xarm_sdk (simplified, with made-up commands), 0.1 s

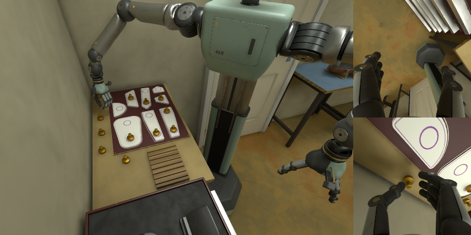R 299 -686 933, 18 12 -98, -17 98 9, 29, tips 0 -24 145, 23 22 146, 0 23 147, -23 23 146. L 379 381 1116, -1 0 -100, 0 -100 0, 126, tips 0 76 145, 23 -74 147, 0 -74 147, -23 -74 147. Base. Camera 866 166 1676, -64 -37 -67, -51 86 2
right.set_servo_cartesian([299.2, -686.2, 933.1, 174.8, 11.5, -171.2])
right.set_gripper_position(196)
right.move_thumb(0.0, -24.1, 144.6)
right.move_index(23.0, 22.2, 146.4)
right.move_middle(0.0, 22.7, 146.8)
right.move_ring(-23.0, 22.5, 146.4)
left.set_servo_cartesian([378.8, 380.7, 1116.1, 180.0, 0.4, 0.0])
left.set_gripper_position(850)
left.move_thumb(0.0, 75.7, 144.9)
left.move_index(23.0, -74.1, 146.5)
left.move_middle(0.0, -74.1, 146.5)
left.move_ring(-23.0, -74.1, 146.5)
base.move(0.0, 0.0, 0.0)

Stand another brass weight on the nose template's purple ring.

right.set_servo_cartesian([332.5, -689.0, 916.9, 175.0, 12.0, -176.2])
right.set_gripper_position(197)
right.move_thumb(0.0, -24.6, 145.3)
right.move_index(23.0, 22.4, 146.3)
right.move_middle(0.0, 23.1, 146.9)
right.move_ring(-23.0, 22.6, 146.3)
left.set_servo_cartesian([379.8, 380.5, 1115.7, 179.9, 0.5, 0.0])
base.move(0.0, 0.1, 0.0)
